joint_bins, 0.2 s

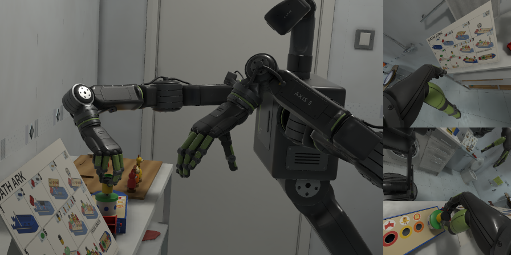R joints 86 -3 -81 37 118 -94 -92, 509 62 132, -1 2 -100, -70 72 2, 21, tips 15 29 124, 24 65 125, 6 65 125, -10 43 56, -22 42 50. L joints 101 104 -64 138 86 -95 52, 296 402 268, -1 0 -100, -94 -35 0, 96, tips 15 12 123, 21 -106 124, 4 -106 125, -13 -107 122, -28 -104 102. Torso joints 415. Base. Camera 456 1646 613, -10 -97 -21, -99 8 6

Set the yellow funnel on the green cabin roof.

127 134 129 140 127 136 142 16 128 128 128 128 128 128 128 128 128 128 128 128 128 128 128 128 128 128 128 128 128 128 255 128 128 128 128 128 128 128 128 128 128 128 128 128 128 128 128 128 128 128
